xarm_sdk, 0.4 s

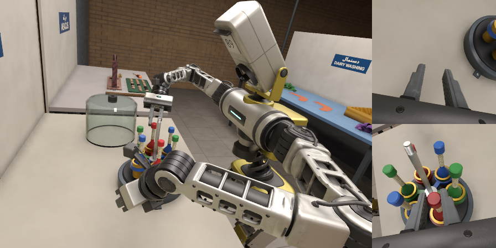R 357 -146 218, 22 75 -62, 96 -27 1, 22. L 474 202 171, 32 -56 -77, -87 -50 0, 30. Base. Camera 525 645 571, -32 -86 -39, -95 28 16
right.set_servo_cartesian([356.7, -145.6, 217.8, 179.3, -51.7, 74.9])
right.set_gripper_position(167)
left.set_servo_cartesian([473.6, 202.0, 171.5, -179.9, -40.1, -60.3])
left.set_gripper_position(231)
base.move(0.0, 0.0, 0.0)

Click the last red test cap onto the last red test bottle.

right.set_servo_cartesian([356.8, -145.7, 232.8, 180.1, -50.4, 74.5])
right.set_gripper_position(0)
left.set_servo_cartesian([474.7, 201.6, 171.6, -180.0, -40.1, -60.3])
